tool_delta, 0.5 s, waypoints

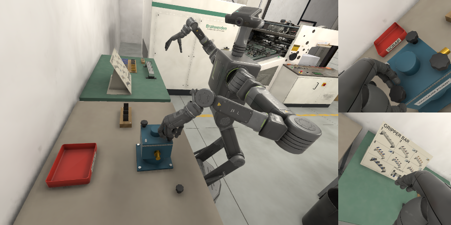R 73 275 1329, 0 100 0, -100 0 2, 96, tips 15 -12 123, 21 106 124, 4 106 125, -13 107 122, -28 104 102. L 66 455 529, 0 100 -1, 99 0 11, 36, tips 15 -21 124, 24 -72 125, 6 -73 125, -10 -40 65, -21 -38 58. Base. Camera 641, 7 54 84, 99 -13 0

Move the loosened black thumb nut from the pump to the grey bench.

R500500500500500500500 L499500500502500603501t500500500m500500500r500500501l500499501 B500500500
